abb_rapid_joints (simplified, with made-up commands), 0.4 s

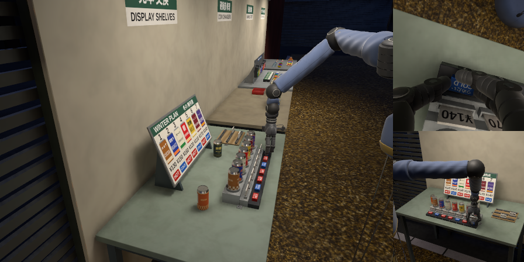R joints 79 118 -121 106 -48 -2 12, 158 -825 48, 4 6 -100, 46 89 7, 21, tips 0 -23 175, 15 4 171, -15 37 179. Torso joints 907. Base. Camera 1082 433 797, -32 -87 -38, -94 35 -1
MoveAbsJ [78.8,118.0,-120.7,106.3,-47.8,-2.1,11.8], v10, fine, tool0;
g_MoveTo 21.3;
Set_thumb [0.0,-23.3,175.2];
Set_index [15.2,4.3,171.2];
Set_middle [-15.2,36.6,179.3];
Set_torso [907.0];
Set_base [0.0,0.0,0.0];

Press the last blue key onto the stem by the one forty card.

MoveAbsJ [78.8,117.9,-120.6,106.4,-47.9,-2.2,12.1], v10, fine, tool0;
g_MoveTo 30.9;
Set_thumb [0.0,-28.4,175.5];
Set_index [15.2,9.9,172.2];
Set_middle [-15.2,42.5,179.5];
